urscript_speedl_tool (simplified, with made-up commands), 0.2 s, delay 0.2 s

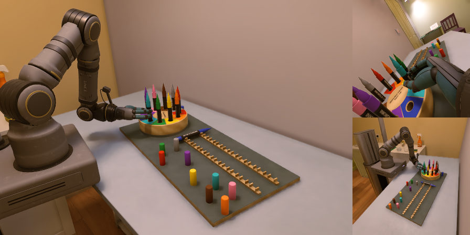R -129 373 925, 84 18 50, 51 -1 -86, 11, tips 12 28 104, 17 52 105, 3 52 105. Base. Camera 474, -3 40 92, 100 7 0

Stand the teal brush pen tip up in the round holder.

speedl(in_tool([0.000, 0.000, 0.000, 0.00, 0.00, 0.00]), a=5)
rq_move(208)
set_thumb([-0.005, -0.006, 0.001])
set_index([0.000, 0.017, 0.001])
set_middle([0.000, 0.016, 0.002])
set_base([0.000, 0.000, 0.00])
